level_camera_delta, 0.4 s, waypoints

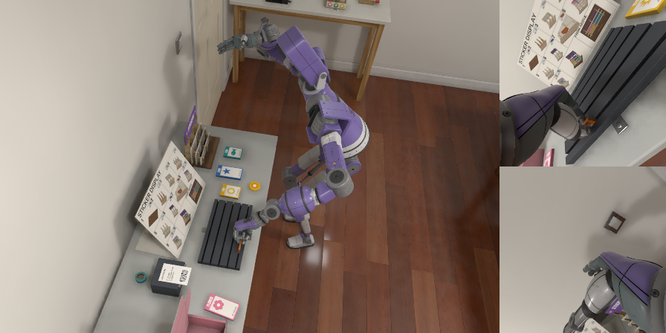R -32 1144 1690, -49 -6 -87, -84 29 46, 96, tips 15 -12 123, 21 106 124, 4 106 125, -13 107 122. L 41 1636 988, -12 90 -41, 98 4 -19, 0, tips 15 -38 124, 17 -55 125, 6 -44 69, -10 -41 61. Base. Camera 1675, 4 76 65, 100 -5 0

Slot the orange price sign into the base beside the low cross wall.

R500500500 L495467518t501493498i501508497m500500497r500499497 B500500500
